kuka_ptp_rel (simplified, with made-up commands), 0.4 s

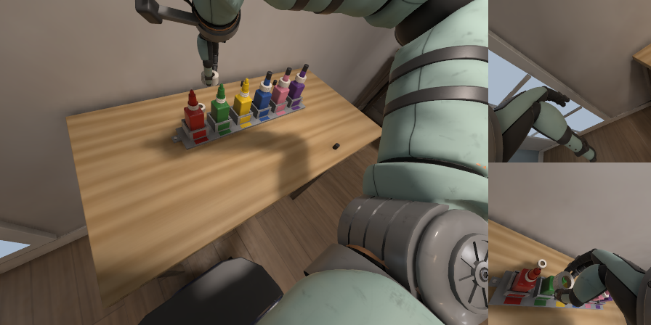R joints 132 75 -90 118 -135 112 -119, 532 -203 200, 0 0 -100, 87 -49 0, 29, tips 13 19 104, 18 60 105, 3 60 105. L joints 117 115 -61 120 131 -112 87, 441 388 284, 0 0 -100, -95 -30 0, 81, tips 13 10 103, 18 -89 104, 3 -90 105. Torso joints 119. Base. Camera 216 -46 407, 38 -41 -83, -53 -83 17

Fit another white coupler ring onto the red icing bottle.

R: PTP_REL {A1 -4.74, A2 -3.12, A3 2.44, A4 -3.52, A5 1.59, A6 -10.88, A7 -5.26}
R: GRIP(13.8)
L: PTP_REL {A1 0.02, A2 0.02, A3 0.03, A4 0.04, A5 0.05, A6 -0.05, A7 0.05}
